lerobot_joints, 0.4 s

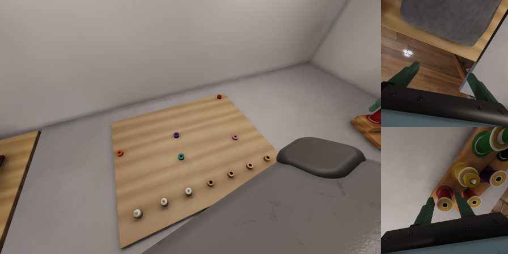R joints 111 115 -80 74 -85 91 -153, 181 -789 81, 0 1 -100, -93 -37 0, 48. L joints 64 108 -20 115 -70 95 -163, 352 507 181, 0 0 -100, 0 -100 0, 110. Torso joints 325. Base. Head -30 50. Camera 207 -38 420, 56 -32 -77, -50 -87 0
{"right_j1.pos": 110.7, "right_j2.pos": 114.8, "right_j3.pos": -80.4, "right_j4.pos": 73.6, "right_j5.pos": -84.7, "right_j6.pos": 90.6, "right_j7.pos": -152.6, "right_grip.pos": 43, "left_j1.pos": 64.3, "left_j2.pos": 108.3, "left_j3.pos": -20.0, "left_j4.pos": 114.6, "left_j5.pos": -70.5, "left_j6.pos": 95.0, "left_j7.pos": -162.6, "left_grip.pos": 100, "t1.pos": 324.6, "forward.pos": 0.0, "left.pos": 0.0, "turn_left.pos": 0.0, "pan.pos": -30.0, "tilt.pos": 50.1}

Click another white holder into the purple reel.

{"right_j1.pos": 110.8, "right_j2.pos": 114.6, "right_j3.pos": -75.6, "right_j4.pos": 73.2, "right_j5.pos": -86.1, "right_j6.pos": 95.1, "right_j7.pos": -152.4, "right_grip.pos": 43, "left_j1.pos": 64.3, "left_j2.pos": 108.3, "left_j3.pos": -19.9, "left_j4.pos": 114.5, "left_j5.pos": -70.4, "left_j6.pos": 95.1, "left_j7.pos": -162.7, "left_grip.pos": 100, "t1.pos": 323.4, "forward.pos": -0.1, "left.pos": -0.2, "turn_left.pos": 0.0, "pan.pos": -29.9, "tilt.pos": 50.1}
